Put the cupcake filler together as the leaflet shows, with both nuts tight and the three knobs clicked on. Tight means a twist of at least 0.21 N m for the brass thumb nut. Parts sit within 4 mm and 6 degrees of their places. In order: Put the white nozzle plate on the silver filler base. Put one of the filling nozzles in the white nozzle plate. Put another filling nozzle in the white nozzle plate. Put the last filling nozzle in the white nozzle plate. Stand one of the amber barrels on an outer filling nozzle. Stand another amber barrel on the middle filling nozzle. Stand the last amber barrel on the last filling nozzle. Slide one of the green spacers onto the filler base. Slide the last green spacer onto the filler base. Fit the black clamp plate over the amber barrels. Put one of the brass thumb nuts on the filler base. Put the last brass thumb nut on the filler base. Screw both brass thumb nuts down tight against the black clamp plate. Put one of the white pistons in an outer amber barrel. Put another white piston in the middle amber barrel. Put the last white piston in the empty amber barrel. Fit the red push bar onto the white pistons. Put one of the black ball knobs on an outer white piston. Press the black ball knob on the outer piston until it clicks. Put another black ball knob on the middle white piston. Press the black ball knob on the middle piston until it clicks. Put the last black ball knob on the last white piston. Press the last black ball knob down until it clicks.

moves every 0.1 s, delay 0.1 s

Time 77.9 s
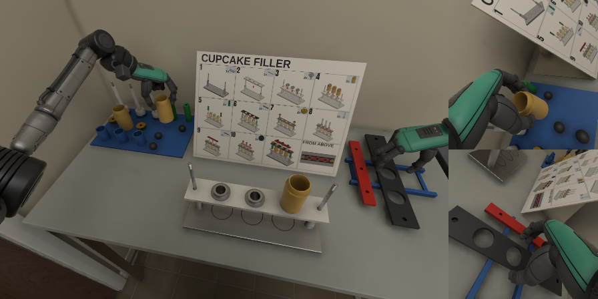C549 R610617337500600500402500521064t515507625i524586626m506586625r490540566l478539559e610549259 L448597387500600501417500444040t515481624i524426626m506427626r491460559l479461553e412566297 E511543

L530477462499505499500t501485497i499507498m500508497r499499499l500499499
L534488458499506499500m500508498
L536493457499505499500i499506499l500499499
L536496456499505499500t501483497i499507499r500499499l500499499
L536497456499505499500t501482497i499508499
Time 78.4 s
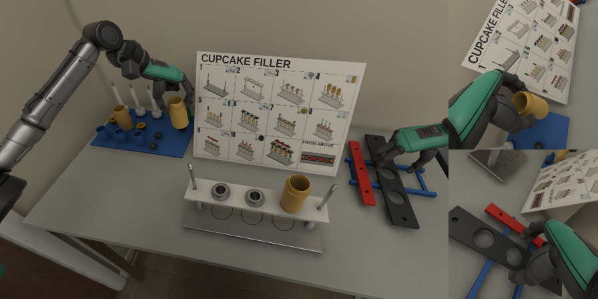C549 R610617337500600500402500521064t515507625i524586626m506586625r490540566l478539559e610550260 L465588367500600501413500451040t515481624i524425625m507426626r490460557l479460552e405569290 E511543

L536498456499504499500m499509497r500498499l500499499
L536497456499504499500
L535496456499504500500t500484496
L535496457500505500500
L535496457500505499500t500485497i500507499m500508498r500499499
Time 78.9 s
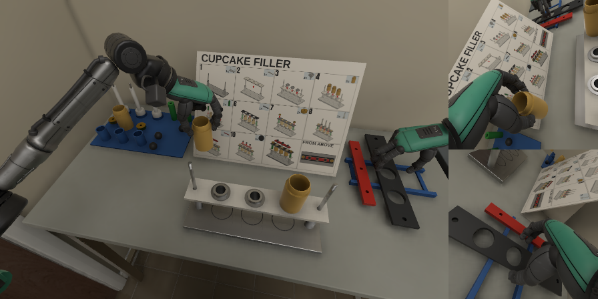C549 R610617337500600500402500521064t515507625i524586626m506586625r490540566l478539559e610550260 L484586344499600500410500457040t515481624i524425625m506427625r490458556l478459551e404574286 E511543

L535497457499504499500t500483497
L535496457499504500500i499508499
L535496456500504500500m500509498
L534496458500504499500
L532496461499504499500
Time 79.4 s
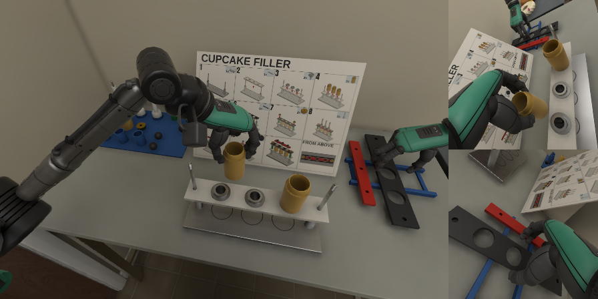C549 R610617337500600500402500521064t515507625i524586626m506586625r490540566l478539559e610549259 L502585322500600501407500464040t515481624i524426626m506426626r490457556l478459551e411578287 E511543

L524499470499503500500t501485497i499507498m501508497
L515504481500502500500
L507506491t501486498i499506499
Lt501484497i499507499
Lt501482497m499509498
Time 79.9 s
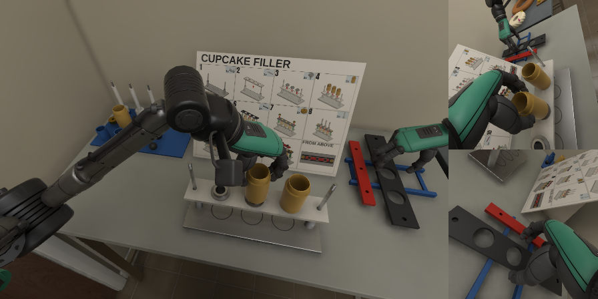C549 R610617337500600500402500521064t515507625i524586626m506586625r490540566l478539559e610549260 L512586311500600501405500468040t515481624i524426625m507427625r490457556l478459551e418581289 E511543

Li499508499
hold
L500501500
L500503500500500501500t501484497i499508499
L500505500500500502500t501485497i499507499m500508498
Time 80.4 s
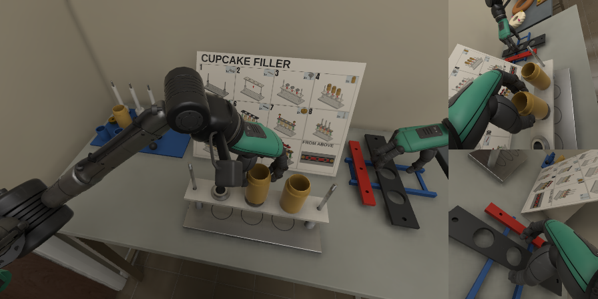C549 R610617337500600500402500521064t515507625i524586626m506586625r490540566l478539559e610549260 L512587311500600500405500468040t515481625i524425625m506426625r490457556l478459551e418581288 E511543

L500506500t501486497
L500506500t500487498i500506499
L500505500m501507498
L500503500
hold
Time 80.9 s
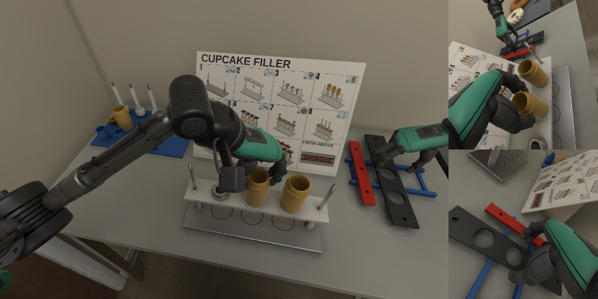C549 R610617337500600500402500521064t515507625i524586626m506586625r490540566l478539559e610549260 L512590311498600500405498468040t515481625i524425625m506426625r490457556l478459551e418582288 E511543

hold
Lt500490498i499504499m500505498
L500501500t500497500i500501500m500502500
Lt500501500i500499500m500499500
Lt500501500i500499500m500499500
Lt500502500i500498500m500498500
Lt500502500i500497500m500497500
Lt500505500i500495500m500494500r500501501l500501501
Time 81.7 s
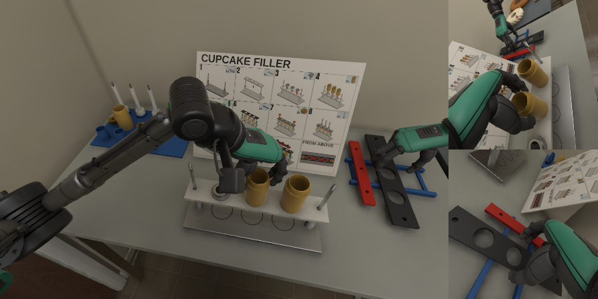C549 R610617337500600500402500521064t515507625i524586626m506586625r490540566l478539559e610550260 L512590311498600500405498468045t515484625i525423625m507424625r490457556l478458551e418582288 E511543

Lt500505500i500495500m500494500r500501502
Li499496500r500501505l500501504
Lr500501504
L500498499r500501506l501501506
L500492500r500501505
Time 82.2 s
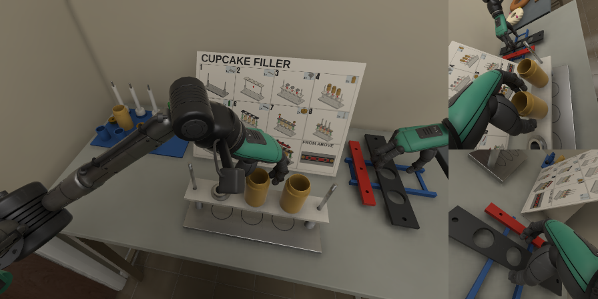C549 R610617337500600500402500521064t515507625i524586626m506586625r490540566l478539559e610549260 L512590311498600500405498468056t515489625i524418625m507418625r490459560l478460555e418582288 E511543

L499484500r500501505l501501504
L497472503r500500502
L493465506r500500501
L483474514500497500500
L472490522500493500500
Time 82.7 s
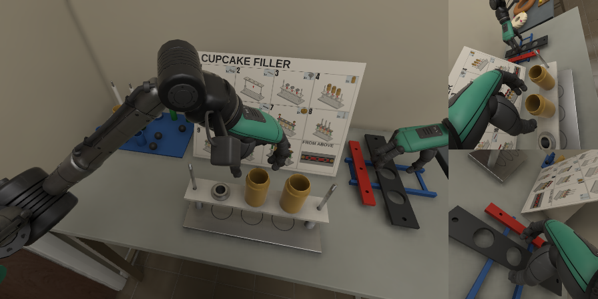C549 R610617337500600500402500521064t515507625i524586626m506586625r490540566l478539559e610550260 L509578312499600501406499467057t515489625i524418625m507418625r490460566l479461559e420578292 E511543

L463503530500491500500
L458508534500491500500
L456509536500491500500
L456509536500490500500
L457510535500490500500
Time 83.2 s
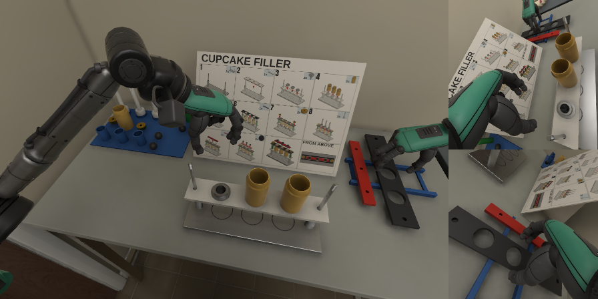C549 R610617337500600500402500521064t515507625i524586626m506586625r490540566l478539559e610550260 L489580329499600500412499453057t515489625i524418625m507418625r490460566l479461559e406575286 E511543

L457510536501490501500
L457510536501490501500
L456509536500490500500
L456510535500491500500
L456509535500491500500
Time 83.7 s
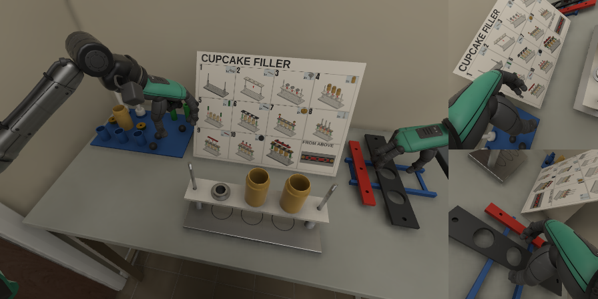C549 R610617337500600500402500521064t515507625i524586626m506586625r490540566l478539559e610550260 L466585348499600500422499438057t515489625i524418625m507418625r490460566l479461559e395571279 E511543

L456509536501490501500
L457509536501490501500
L457509536501490500500
L456509536500490500500
L456509536500490500500
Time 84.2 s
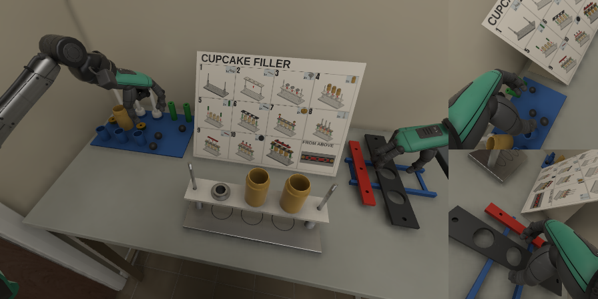C549 R610617337500600500402500521064t515507625i524586626m506586625r490540566l478539559e610549260 L443590367500600500434500425057t515489625i524418625m507418625r490460566l479461559e392569278 E511543

L457509536501491501500
L457509536501491501500
L457509535501490501500
L458508534501490501500
L461509532501491501500
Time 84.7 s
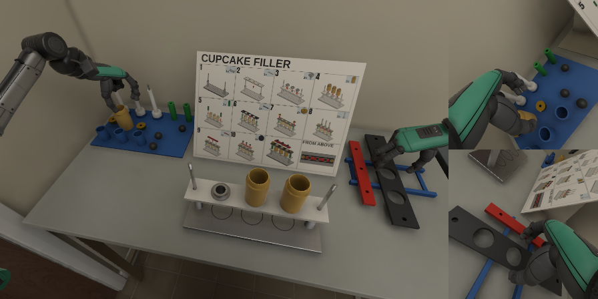C549 R610617337500600500402500521064t515507625i524586626m506586625r490540566l478539559e610549259 L419595385500600500448500414057t515489625i524418625m507418625r490460566l479461559e396566284 E511543

L471515525501494501500
L481523517501496501500
L491523509
L498518503
L501510500500500500500
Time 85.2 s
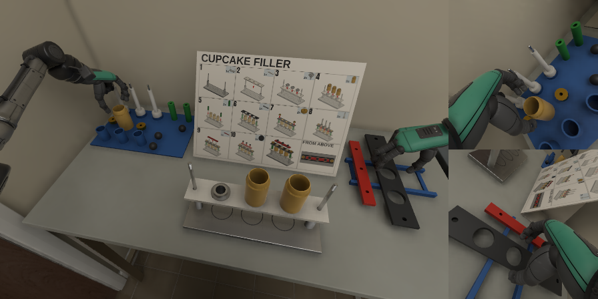C549 R610617337500600500402500521064t515507625i524586626m506586625r490540566l478539559e610549259 L408604395500600500456500410057t515489625i524418625m507418625r490460566l479461559e402564292 E511543

hold
hold
hold
L501501498
L501504496
L501507497
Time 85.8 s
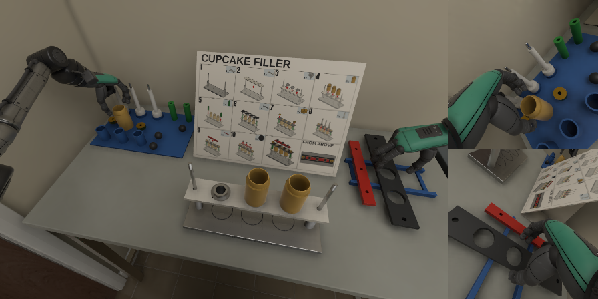C549 R610617337500600500402500521064t515507625i524586626m506586625r490540566l478539559e610549259 L408606395500600500456500410057t515489625i524418625m507418625r490460566l479461559e403565291 E511543

L500510499
L500512500
L500513500
L500509499
hold
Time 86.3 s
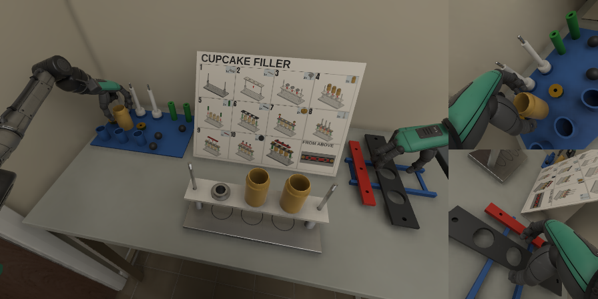C549 R610617337500600500402500521064t515507625i524586626m506586625r490540566l478539559e610550259 L408612394500600500456500410057t515489625i524418625m507418625r490460566l479461559e403567290 E511543

hold
L500499500
Lt500498500i500503500m500503500
Lt500492500i500508500m500505500
Lt500490500i500505500m500505500
Lt500496500i500505500m500505500
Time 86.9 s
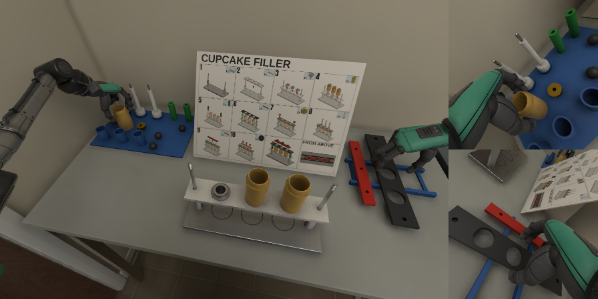C549 R610617337500600500402500521064t515507625i524586626m506586625r490540566l478539559e610549259 L408613394500600500456500410051t515487625i524421625m507420625r490460566l479461559e403567290 E511543

Li500504500m500505500
Lt501495499i500503500m499502499
Lt501487497i500505499m499504498r500500497l500500498
Lt502481496i499507499m500506498l501500497
L500498500r500500497
